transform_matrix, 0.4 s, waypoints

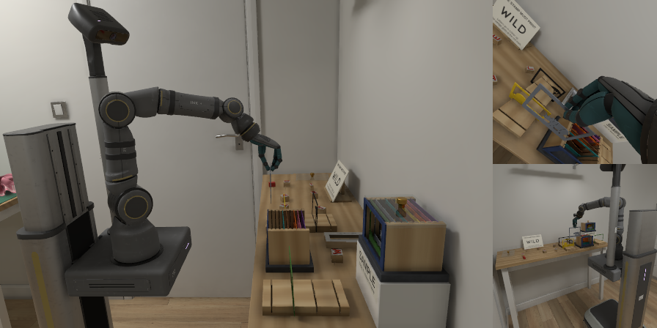R 459 147 1030, 4 4 -100, 100 1 4, 0, tips 13 31 104, 19 44 106, 5 44 105. Base. Camera 465 -865 1296, -8 97 -24, 100 7 -5
matrix: -0.007 0.999 0.039 0.459 0.999 0.005 0.045 0.147 0.045 0.040 -0.998 1.030; gripper: 0.000; thumb: 0.013 0.031 0.104; index: 0.019 0.044 0.106; middle: 0.005 0.044 0.105
base: 0.000 0.000 0.000

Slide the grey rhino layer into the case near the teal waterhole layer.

matrix: -0.006 0.999 0.037 0.469 0.999 0.004 0.045 0.025 0.045 0.037 -0.998 1.031; thumb: 0.013 0.031 0.103; index: 0.019 0.043 0.106; middle: 0.005 0.043 0.105
